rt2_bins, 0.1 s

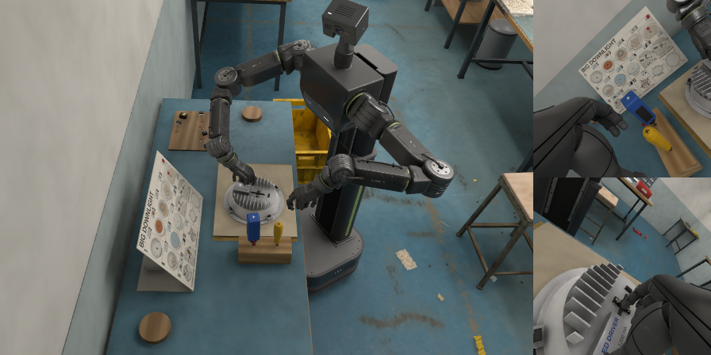R 443 0 93, 0 -2 -100, -71 70 -1, 43, tips 13 1 105, 13 76 105, 5 37 62, -8 34 55, -18 32 50. L 418 332 289, 0 0 -100, -91 42 0, 53, tips 13 -7 104, 20 -72 105, 5 -72 105, -9 -34 55, -18 -32 50. Base. Camera 1035 1028 1410, -38 -56 -74, -86 51 5

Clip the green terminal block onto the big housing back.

0 124 111 130 129 128 119 164 128 128 128 128 129 128 128 128 128 128 128 128 128 128 128 128 128 128 128 128 128 88 128 128 128 128 128 128 128 128 128 128 128 128 128 128 128 128 128 128
